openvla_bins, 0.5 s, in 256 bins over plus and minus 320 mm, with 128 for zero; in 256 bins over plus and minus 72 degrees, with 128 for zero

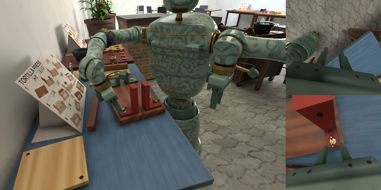R -107 54 713, 37 72 59, 39 46 -80, 38. L 267 28 603, 3 86 51, -65 40 -64, 36. Base. Camera 483, -3 -86 -51

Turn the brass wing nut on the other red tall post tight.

125 126 133 127 127 131 87 128 128 128 128 128 128 83 128 128 128
